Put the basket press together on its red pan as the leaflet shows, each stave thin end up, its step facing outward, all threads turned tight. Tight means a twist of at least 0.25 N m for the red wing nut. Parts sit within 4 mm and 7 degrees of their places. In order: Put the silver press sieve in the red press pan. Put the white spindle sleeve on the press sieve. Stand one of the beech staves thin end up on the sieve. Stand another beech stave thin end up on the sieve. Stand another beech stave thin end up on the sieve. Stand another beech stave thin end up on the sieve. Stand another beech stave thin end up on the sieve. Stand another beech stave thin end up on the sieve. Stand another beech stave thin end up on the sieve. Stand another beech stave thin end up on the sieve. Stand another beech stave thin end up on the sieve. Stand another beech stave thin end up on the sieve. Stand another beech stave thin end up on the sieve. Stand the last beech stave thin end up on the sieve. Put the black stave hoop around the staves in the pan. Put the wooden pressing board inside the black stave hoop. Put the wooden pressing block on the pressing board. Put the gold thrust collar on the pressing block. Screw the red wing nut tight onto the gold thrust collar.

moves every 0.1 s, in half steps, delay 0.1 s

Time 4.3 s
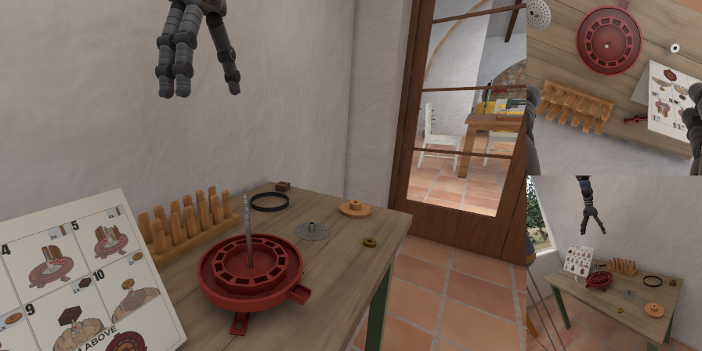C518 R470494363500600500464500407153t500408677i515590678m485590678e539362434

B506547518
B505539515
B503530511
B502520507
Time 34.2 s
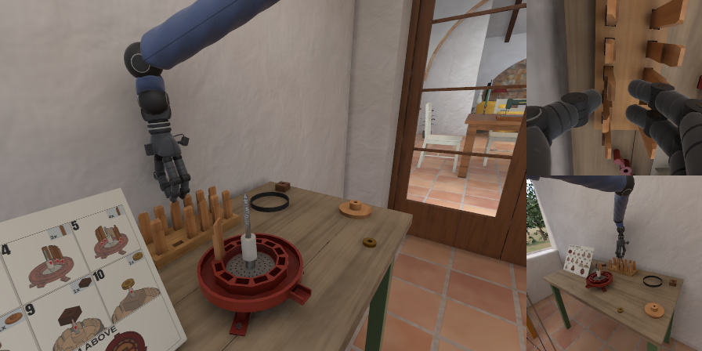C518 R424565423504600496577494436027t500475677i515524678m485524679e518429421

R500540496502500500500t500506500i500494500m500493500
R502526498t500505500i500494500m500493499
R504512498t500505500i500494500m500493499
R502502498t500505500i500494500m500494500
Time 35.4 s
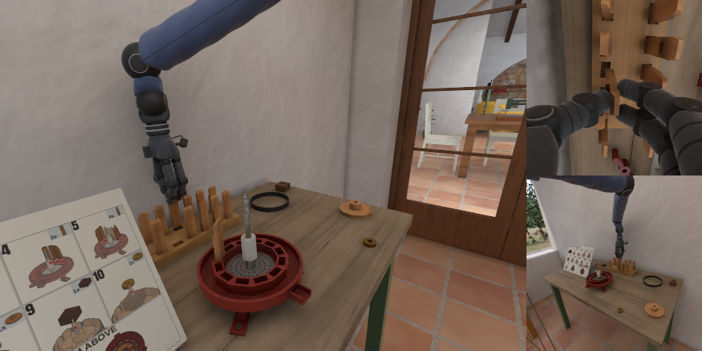C518 R424565419504600497577495436004t500486676i515512678m485512678e519429422

R562450401e531470527
R580460406
R598474416
R607482423
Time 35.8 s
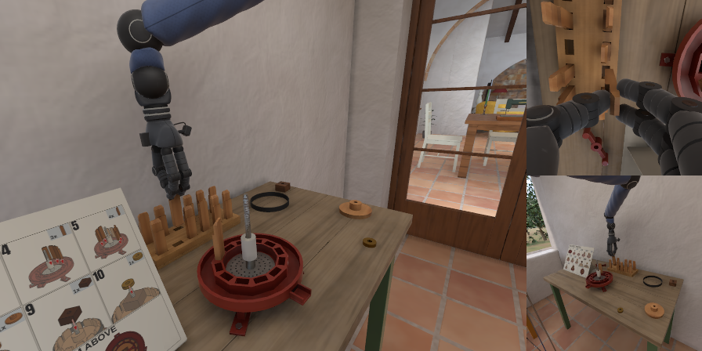C518 R436554400503600498577496436003t500486676i515512678m485512678e527421429

R615490431496498496500e558498535
R613494435e553502532
R602498443e547504526
R584502454
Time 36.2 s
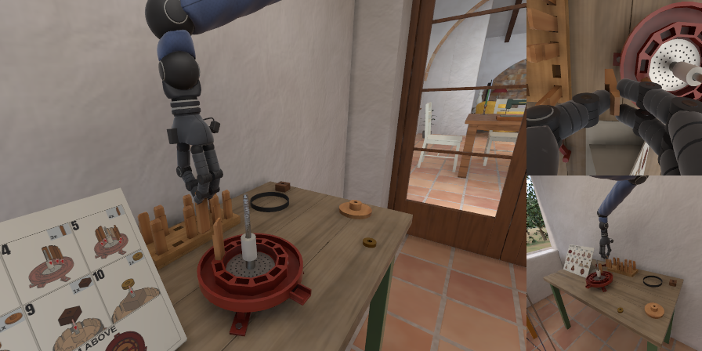C518 R459551385504600497578495437003t500486676i515512678m485512678e540420437

R555510472
R527516487t500509496i500493497m500491496
R508510496
hold
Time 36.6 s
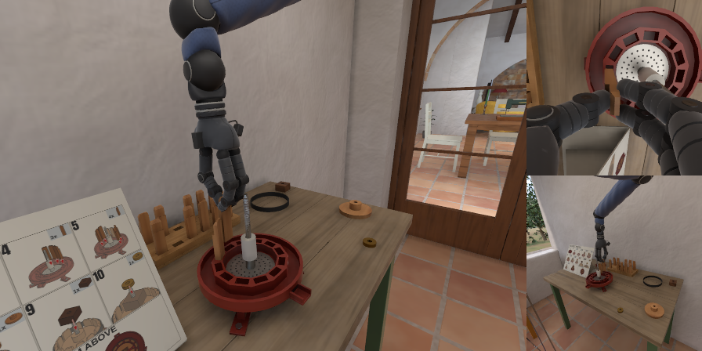C518 R471553379504600496577494437004t500486676i515512678m485512678e545422440

Rt500510496
Rm500492497
hold
hold
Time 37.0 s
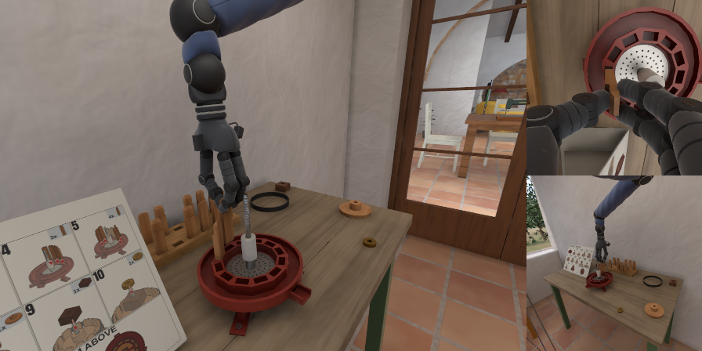C518 R471554379505600496577494437004t500486676i515512678m485512678e545422440

R502508496500504500500
R502520496502508500500
R502524498
R500520498
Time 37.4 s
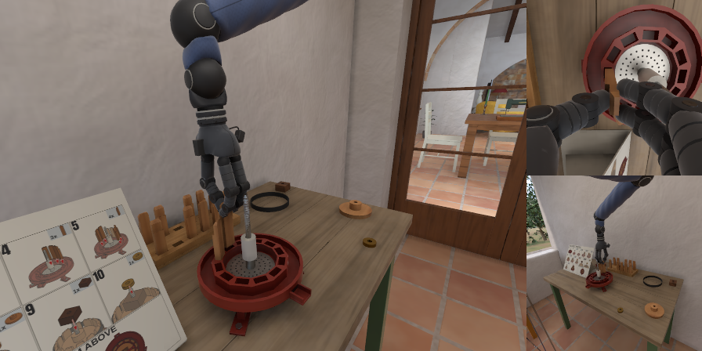C518 R471557379505600496575494434004t500486676i515512678m485512678e544423439

R500518498498500498500
R502518496496500496500
R504518496496500494500
R502516496496500494500
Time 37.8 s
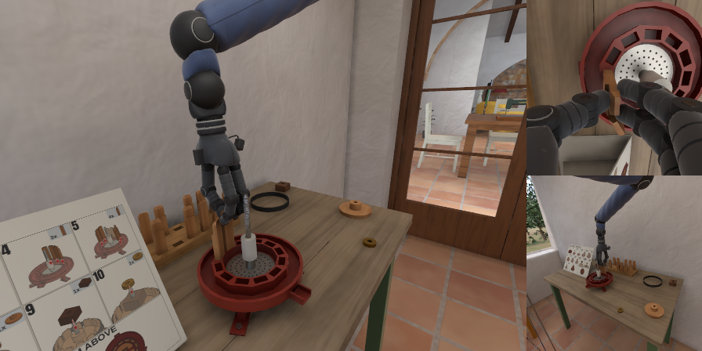C518 R471562379507600495575491434004t500486676i515512678m485512678e543426439

R502508496496500496500
hold
Rt500510496i500492497m500490496
R502498498
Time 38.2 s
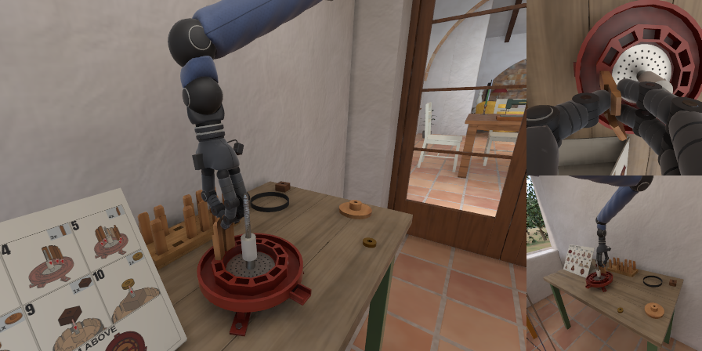C518 R471564379509599492575488435004t500486676i515512678m485512678e542428438

Rt500508497i500494498m500493497
Rt500503499i500498499m500498499
R502500498t500499500i500501500m500501500
R502498498t500498500i500502500m500502500
R502494498t500496500i500503500m500503500
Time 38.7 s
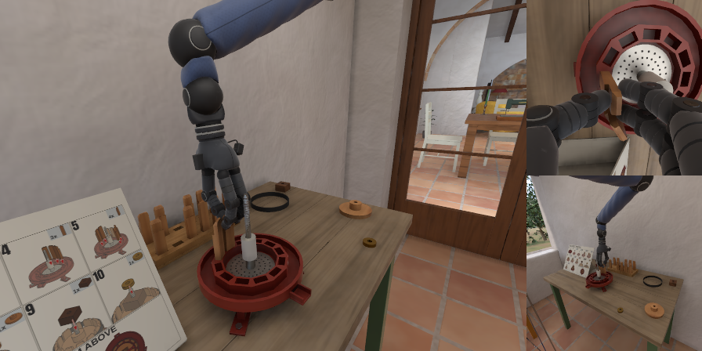C518 R471564379509599492575488435007t500485676i515514679m485513679e542428438

R500472496t500496500i500504500m500504500e500484502
R498452500t500491500i500509500m500510500e502474504
R491444514t500493500e506474506
R480452535502500502500e508474506
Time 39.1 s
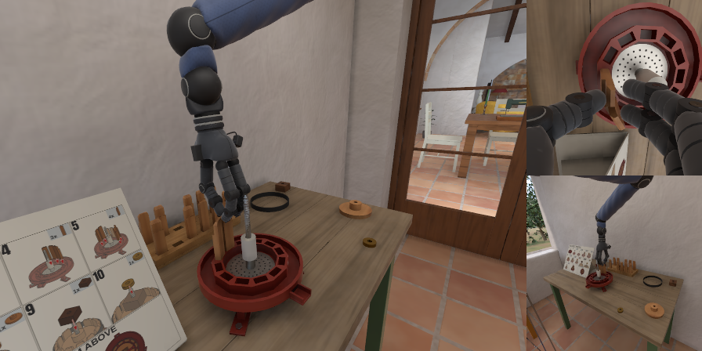C518 R471558379509599492575488435020t500477677i515520678m485520678e543425439

R459480568502498502500m500502500
R440506597502498504500
R435528611502498504500
R435534611504498504500
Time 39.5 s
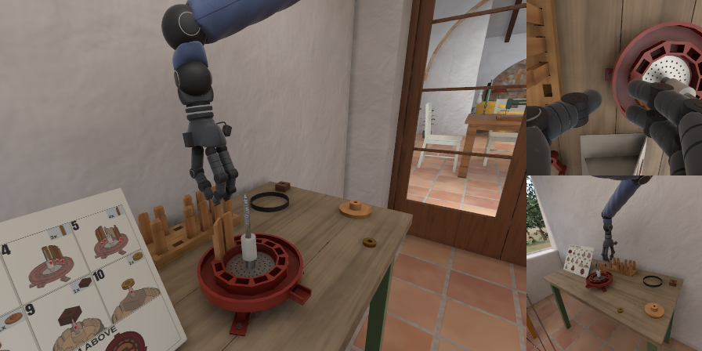C518 R461556396507599493576490435027t500475676i515523679m485524679e544422439

R439536605504498504500
R444532591504498506500e467518481
R461526564
R478516537
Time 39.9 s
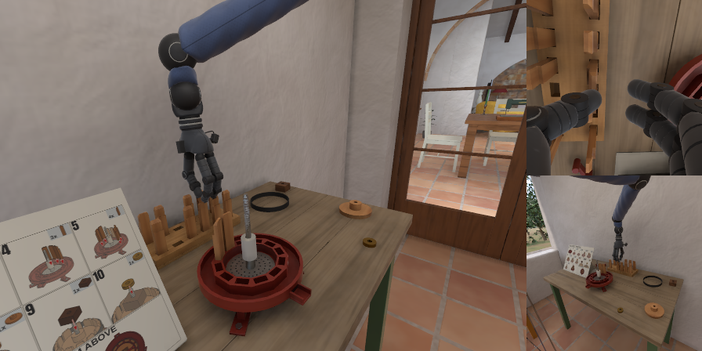C518 R448564417506600494577492436027t500475676i515524679m485524679e538425436

R493508514504500504500
hold
R502498498
hold
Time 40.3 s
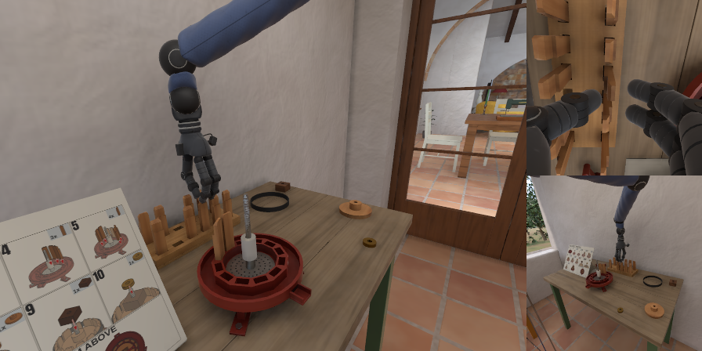C518 R446566420504600496577494436027t500475676i515524679m485524679e537426435

R500500498t500504500i500495499m500495499
R500518498t500505500i500494499m500494499
R500534498t500505500i500494500m500494500
R502536498t500505500i500495500m500495500
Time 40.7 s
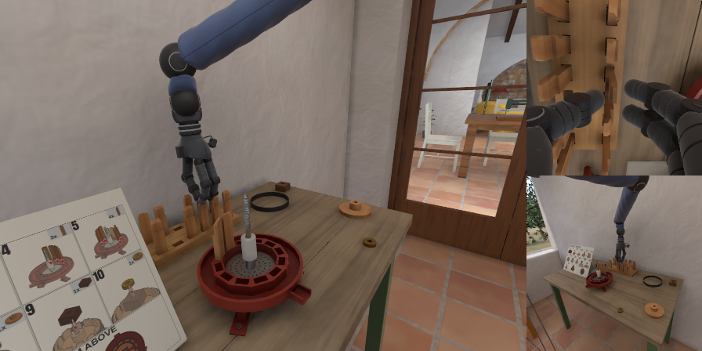C518 R446569421504600496577494436018t500479676i515519678m485520678e536427435

R500526498t500505500i500495500m500495500
R502512498t500505500i500495500m500495500
R502504496t500505500i500495500m500495500
Rt500505500i500495500m500495500
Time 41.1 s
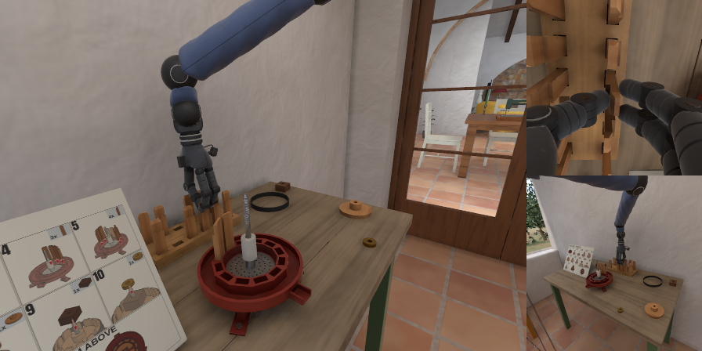C518 R446574421504600496577494436007t500484677i515514678m485514678e535431433

R502494496502500500500t500502499i500498499m500498499
R502476498t500507496i500494497m500494497
R504454494t500512494i500491496m500491496
R523436475500508500500t500513494i500490496m500490496
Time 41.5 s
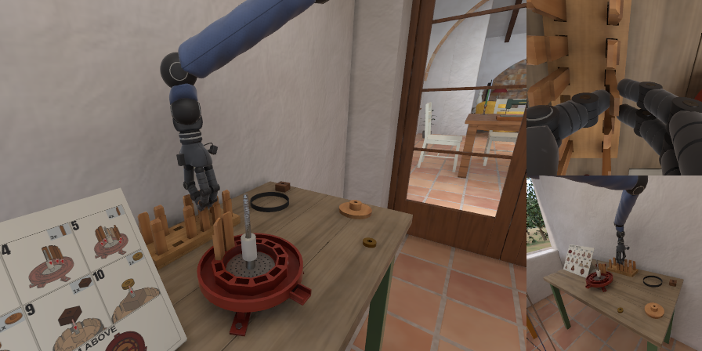C518 R446573421504600497577495436005t500485677i515512678m485513678e535430434

R544432450500520500500e539468524
R569442425500530500500m500490496
R582452404498538500500
R590464398498542498500
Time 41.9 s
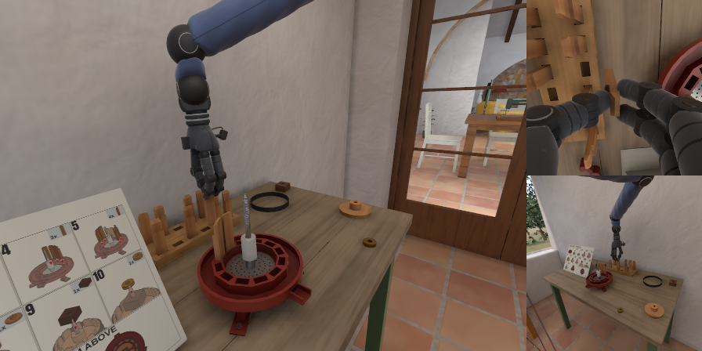C518 R456559409502600497566496425004t500486676i515512678m485512678e544424439

R590470400498540498500e545504520
R580476406498536498500e535502514
R569482421498532498500e527504511
R546496448498522498500
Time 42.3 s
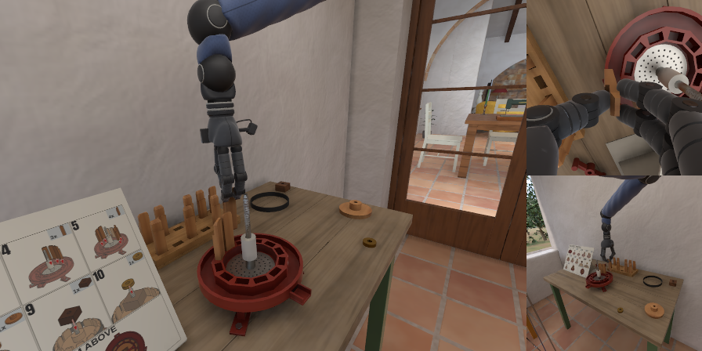C518 R474553389501600496542496409004t500486676i515512678m485512678e555423444

R523506473498510498500
R508506490498504498500
hold
R502496498498500498500
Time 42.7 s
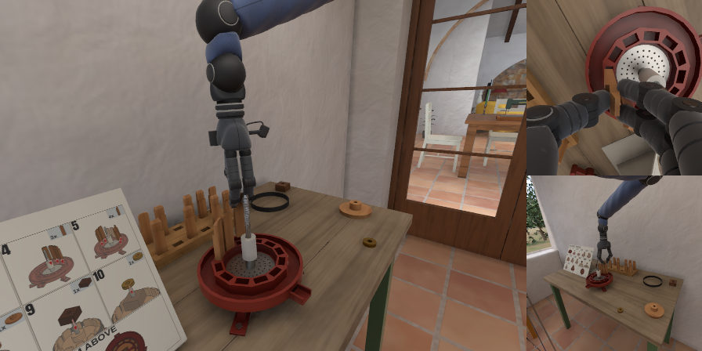C518 R478554385501600495535495406004t500486676i515512678m485512678e557425445

hold
hold
R500508498498504498500
R500520498496508498500
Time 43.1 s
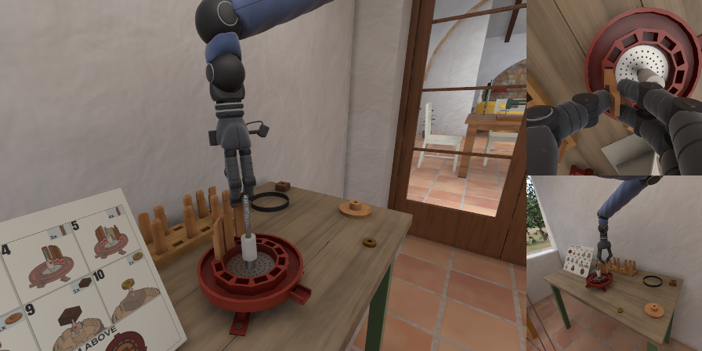C518 R478554385502600494535494406004t500486676i515512678m485512678e557425445

R500524498
R502520498
R502518496498500500500
R502518496496502500500
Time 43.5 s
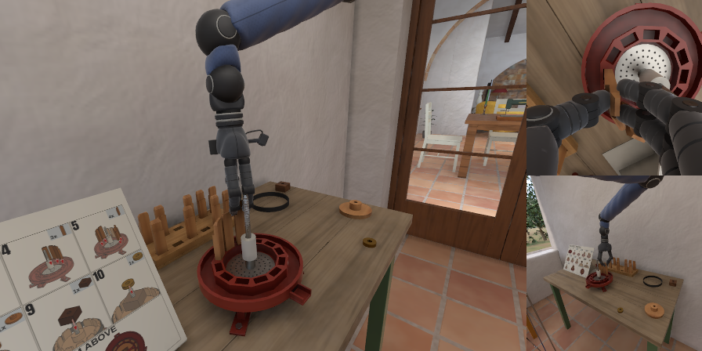C518 R478559385503600492532491405004t500486676i515512678m485512678e557428445

R502518498492502498500
R504516498492500498500
R502510496
R502502496498500500500
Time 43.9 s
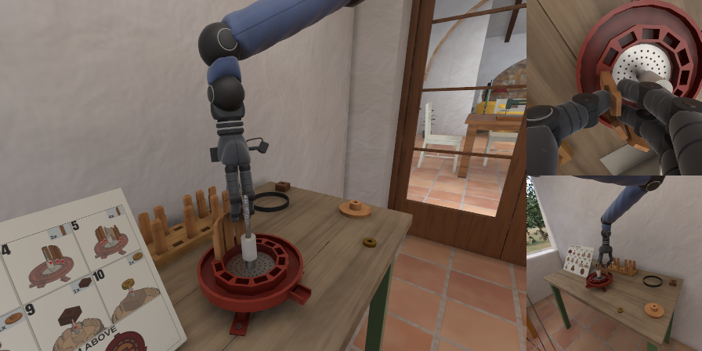C518 R478564384504599487531486406004t500486676i515512678m485512678e557430445

hold
R502496498
Rt500509497i500492497m500492497
R502498498t500503499i500497499m500497499
Rt500499500i500501500m500501500
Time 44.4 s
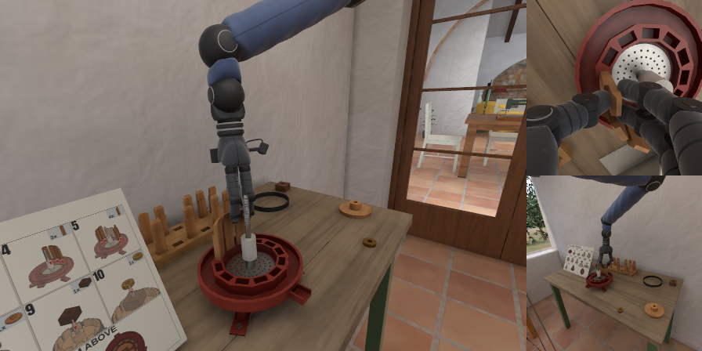C518 R478564384504599486531486406004t500486676i515512678m485513678e558431445

Rt500498500i500502500m500502500
R502494496t500497500i500503500m500503500
R502476498t500496500i500504500m500504500e502486502
R500456500t500491500i500509500m500509500
R493446512502496500500
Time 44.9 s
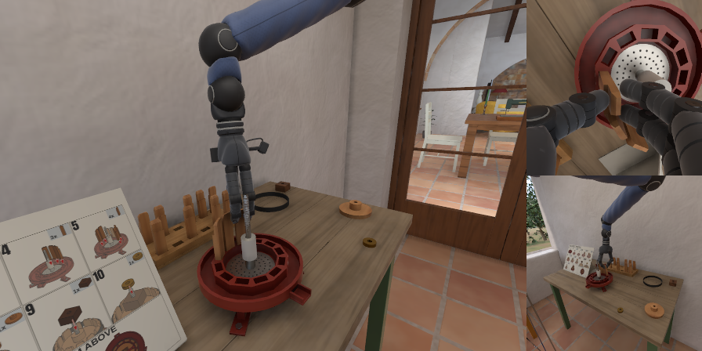C518 R478562384504599486531486406011t500482676i515516678m485516678e558430445

R483450531502490500500
R467468568502482500500
R452490598504476500500
R447508614504472502500e474490491
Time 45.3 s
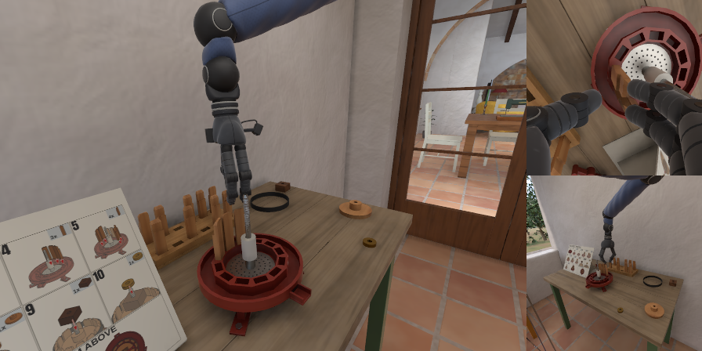C518 R474553392504599488538487408026t500475676i515523678m485524678e559425446

R445516617504472502500
R445518619506472504500
R447522616506472504500
R449522612506472504500
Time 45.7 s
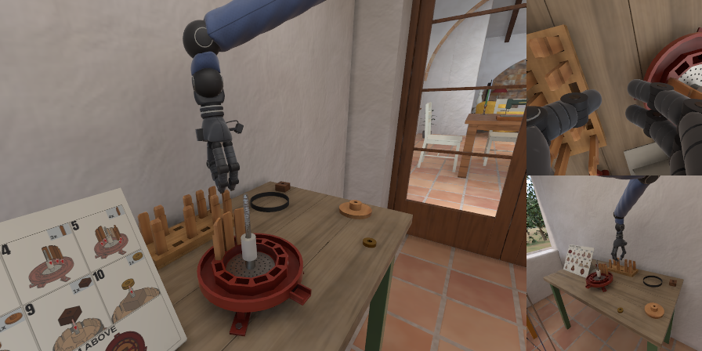C518 R462557417506599490556489418027t500475676i515523678m485524678e553423443

R451522608506472504500e447510474
R453520602506474506500e445512474
R456518592506478506500e447516472
R471516565506484504500
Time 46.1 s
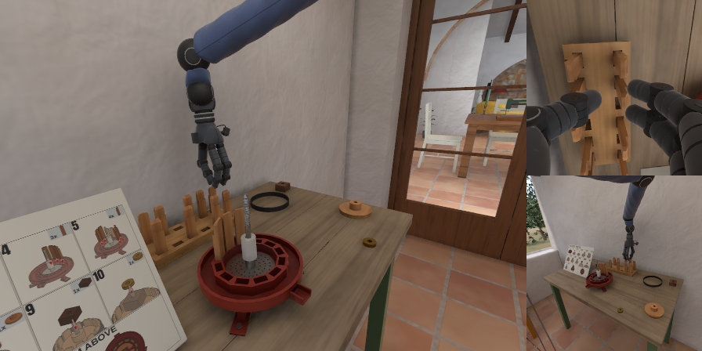C518 R451562441505600493571491430027t500475676i515523678m485524678e543425439

R484514535504490502500
R495506512
hold
R502496498502500502500
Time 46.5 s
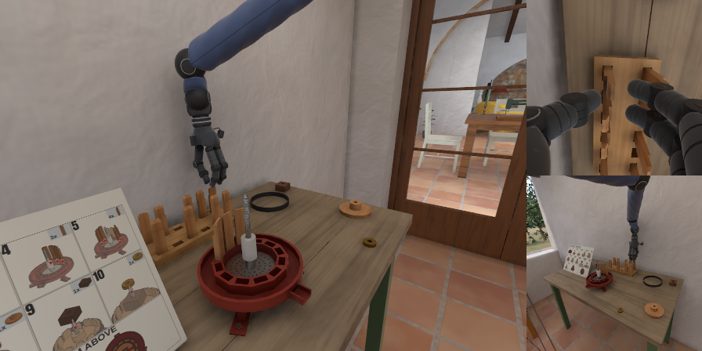C518 R447566451505600495577493436027t500475676i515523678m485524678e537427435

hold
R502500498t500503501i500495500m500495500
R500518498t500504501i500494500m500494500
R500536498502500502500t500505500i500494500m500494500
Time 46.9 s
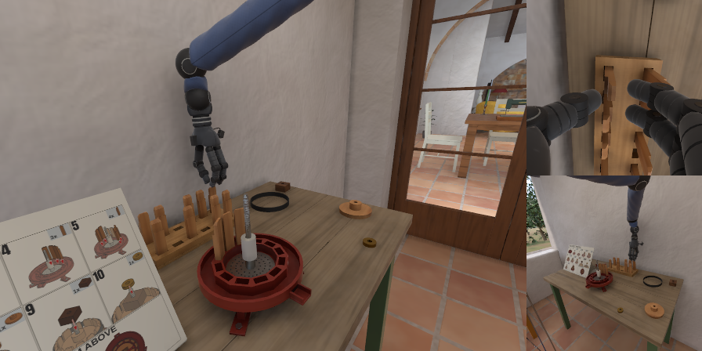C518 R447566451504600496577494436025t500475676i515522678m485523678e538427436

R502538498t500506500i500494500m500494500
R504526498t500506500i500494500m500494500
R502512496t500505500i500494500m500494500
R502504496t500506500i500494500m500494500
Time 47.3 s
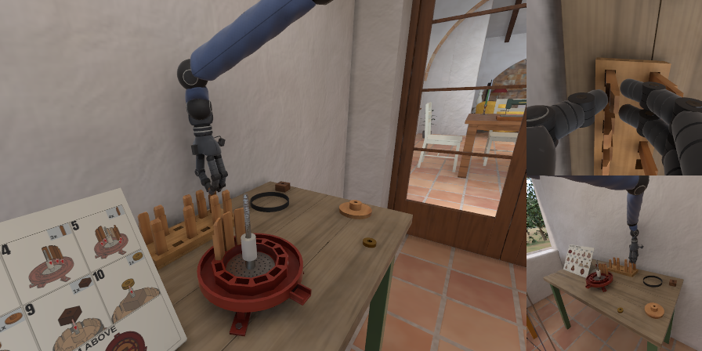C518 R446573451504600497577495436010t500482677i515515679m485515679e536431434

Rt500501500i500497500m500497500
R502494498t500505498i500496498m500496498
R502478498t500510495i500492496m500492496
R502454498t500515493i500489495m500489495
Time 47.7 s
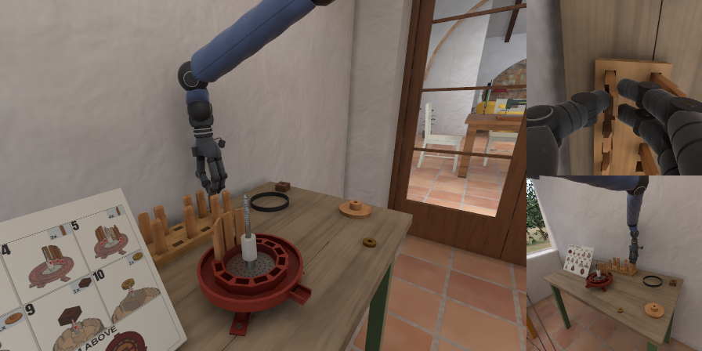C518 R447574451504600497577495436006t500484677i515512679m485512679e536432434

R504418496
R508390492500502500500
R517378483500508500500i500489495e529438521
R531384475498514498500
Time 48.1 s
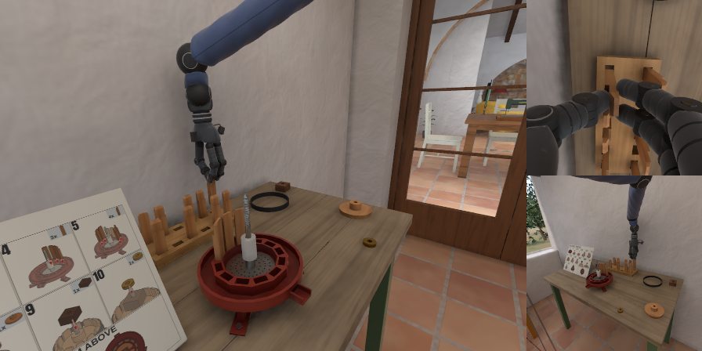C518 R447559451503600497577496436004t500486676i515511678m485512678e542423438

R548418460498522498500
R562458445498530498500
R571492423498540498500
R572506401498546498500
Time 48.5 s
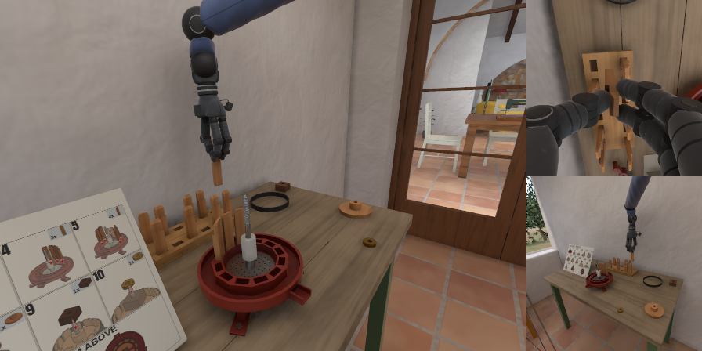C518 R456542443502600497566496425004t500486676i515511678m485512678e555414444

R569514387498550496500e541518514
R565516381498550498500e531516513
R559518377498550498500e524520507
R557520379496550498500e518526505
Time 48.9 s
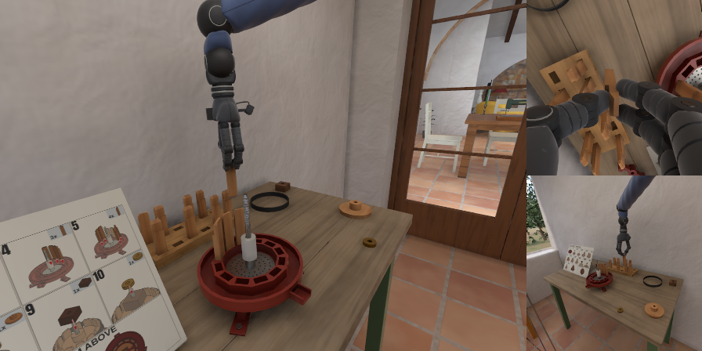C518 R470545422501600496536496407003t500486676i515511678m485512678e566417449

R555522381496548498500e508530502
R551518390498546500500e502522500
R544518402498540500500
R536516418496534500500
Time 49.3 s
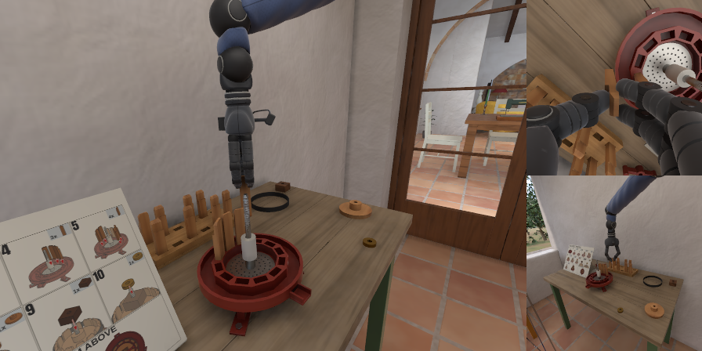C518 R481549397500600495501495400003t500486676i515511678m485512678e568421449

R524514447498522500500
R513516473498510498500
R504508490
R502502496
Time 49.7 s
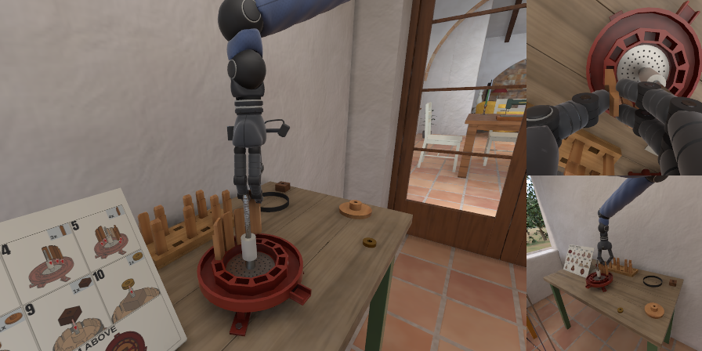C518 R487553386499600494484494402003t500486676i515511678m485512678e567425449

hold
hold
R502508496500504502500
R502518496500508502500
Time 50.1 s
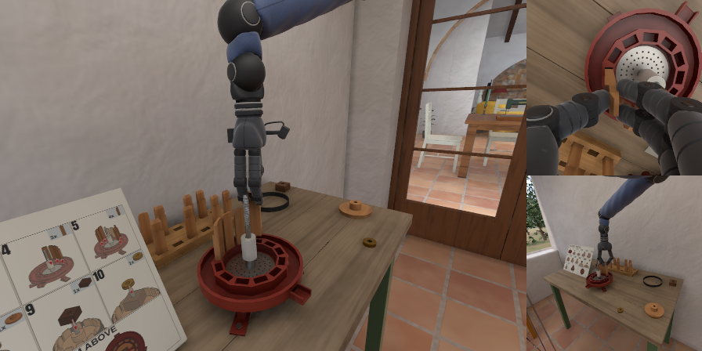C518 R487554386499600493484493402003t500486676i515511678m485512678e567426449

R502522498500506502500
R500520498
R502520498498500502500
R502518496496500502500
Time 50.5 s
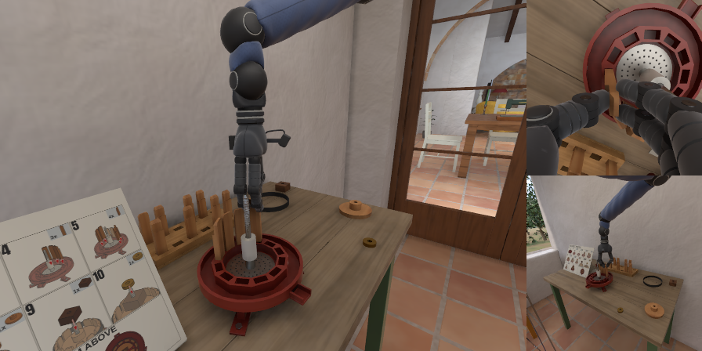C518 R487559386498600493480493402003t500486676i515511678m485512678e567428448

R502518496494500502500
R500516496492500502500
R502510498
hold
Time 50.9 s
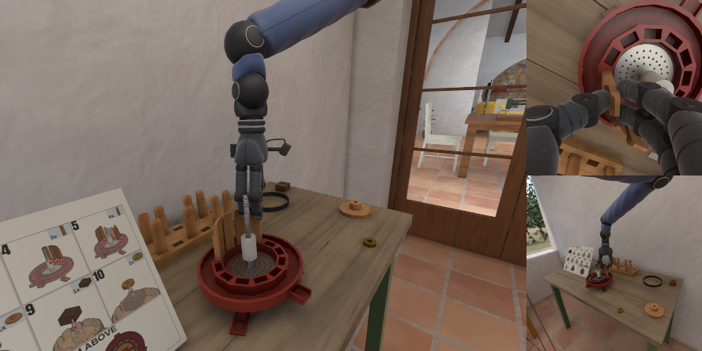C518 R486563385497599489480489403003t500486676i515511678m485512678e569431449

Rm500488495
hold
Rt500510496i500492497m500491496
R502498496t500503499i500497499m500497499
R502500496t500499500i500501500m500501500
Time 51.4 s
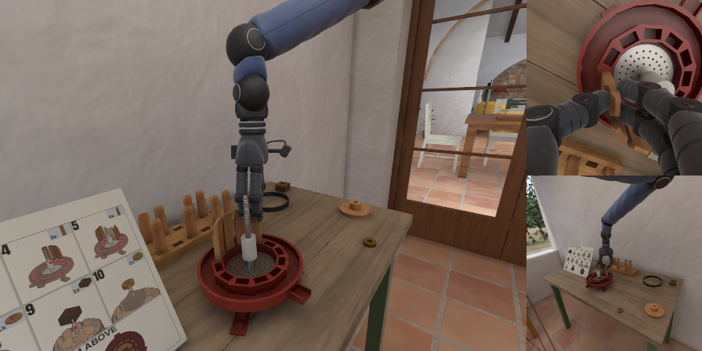C518 R487564385497599489480488403003t500486676i515511678m485512678e570431449

Rt500498500i500502500m500502500
R502494498t500497500i500503500m500503500
R500474498t500496500i500504500m500504500e504488502
R498456500t500490500i500510500m500510500e506476504
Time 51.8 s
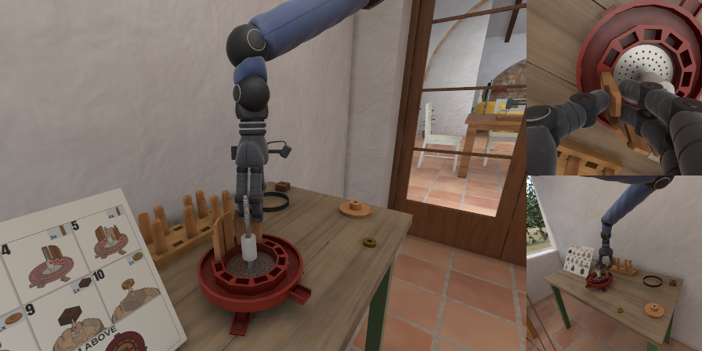C518 R487564385497599488480488403008t500484676i515513679m485514679e570431449

R490446508500492500500t500493500
R481450525500480500500
R458470556502460498500
R438496583504444498500
